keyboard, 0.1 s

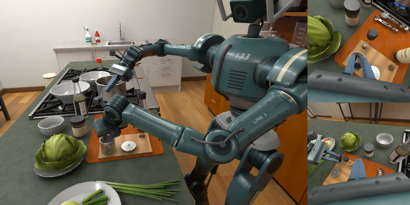R -203 309 772, -56 62 -55, -70 1 71, 0. L -179 427 595, -33 82 47, 82 0 57, 22. Base. Camera 513, 0 44 90, 100 1 0

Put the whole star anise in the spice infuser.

L> d18 r5 w4 i2 j1
